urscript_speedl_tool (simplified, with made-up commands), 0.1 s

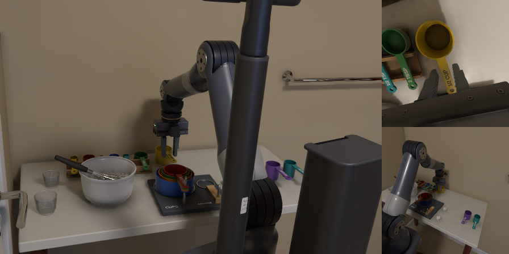R -33 591 1329, 0 100 -1, 93 0 37, 30. Base. Camera 1491, 2 35 94, 100 -7 0

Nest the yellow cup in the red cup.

speedl(in_tool([0.000, -0.004, -0.003, 0.00, 0.00, 0.00]), a=5)
rq_move(236)
set_base([0.000, 0.000, 0.00])
